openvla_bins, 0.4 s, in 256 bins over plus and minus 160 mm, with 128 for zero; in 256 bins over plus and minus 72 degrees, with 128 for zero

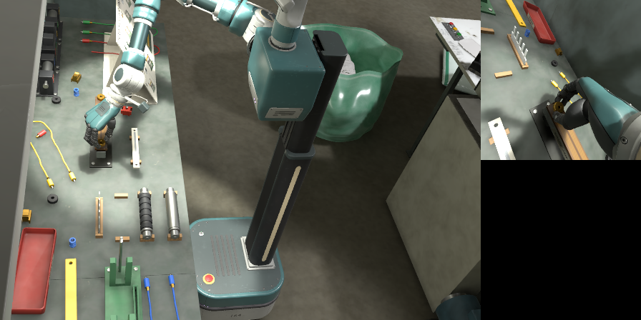R -430 -58 1758, -18 66 73, -71 42 -56, 18, tips 15 31 124, 24 63 125, 6 64 125, -10 43 56, -22 42 51. Base. Camera 1389, 18 -68 -72

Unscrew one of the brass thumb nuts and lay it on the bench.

128 128 127 130 119 119 8 128 128 128 128 128 128 128 128 128 128 128 128 128 128 128 128 128 128
